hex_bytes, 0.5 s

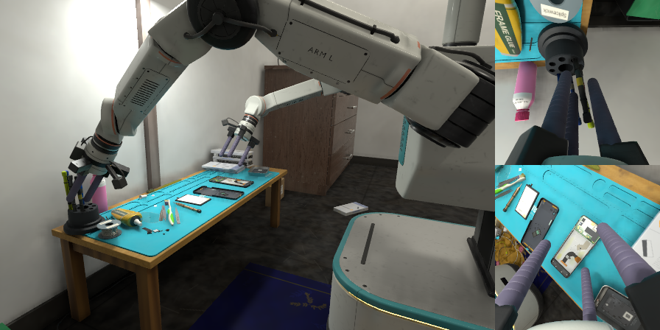R -65 277 1226, -44 81 -38, -77 -13 62, 85. L -427 270 752, -56 82 11, -20 0 -98, 32. Camera 652, 0 24 97, 100 -1 0

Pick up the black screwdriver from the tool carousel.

8008037FF806806806AFD7FB7FD7FE800800800FFF
